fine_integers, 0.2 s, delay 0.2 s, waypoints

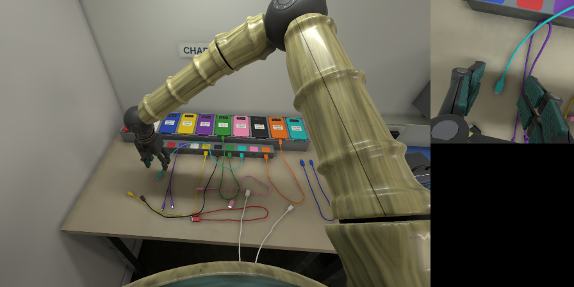R 693 101 869, 11 -6 -99, -40 -92 1, 60. Base. Camera 130 -16 1495, 70 -14 -70, -19 -98 0
69320,10142,86898,30357,-6297,1800,5962,0,0,0

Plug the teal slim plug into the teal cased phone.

69088,9976,85095,30360,-6333,1800,2161,-2,0,-3
